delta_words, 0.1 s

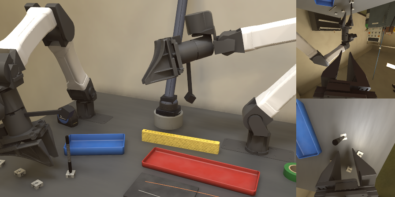R -235 401 654, 25 97 2, 0 2 -100, 38. L -1 238 765, -92 19 -35, 31 -21 -93, 21. Camera 456, 0 35 94, 100 0 0

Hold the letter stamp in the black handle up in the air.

R right 5 down 4 tipright 1 L right 0
